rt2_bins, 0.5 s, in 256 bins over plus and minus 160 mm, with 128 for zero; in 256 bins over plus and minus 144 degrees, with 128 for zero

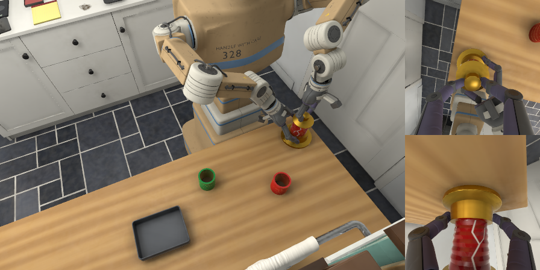R 419 63 32, 45 55 -71, -78 63 0, 72, tips 0 -46 146, 0 42 146. L 422 65 131, 0 1 -100, 27 -96 -1, 25, tips 0 21 145, 0 -20 146. Base. Camera 811 -465 860, -53 19 -82, 41 91 -5

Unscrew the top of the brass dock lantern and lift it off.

0 128 128 128 128 128 128 139 128 128 128 128 128 128 128 128 128 128 127 181 235 128 131 130 128 126 130 128 128 128
